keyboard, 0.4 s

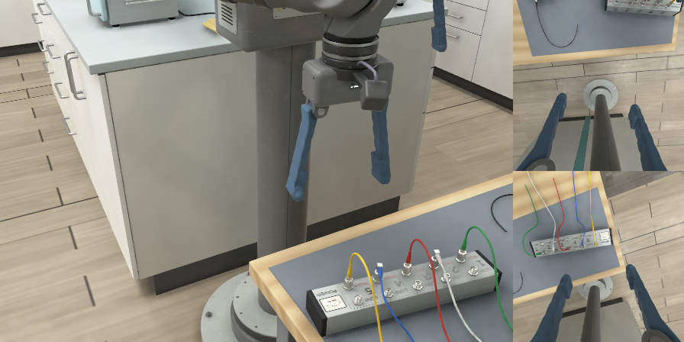R 106 365 582, 1 100 -1, -95 0 -30, 108. L 251 284 883, 0 100 0, -98 0 -21, 124. Camera 546, 0 52 86, 100 1 0

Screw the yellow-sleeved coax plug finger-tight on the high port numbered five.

R> z16
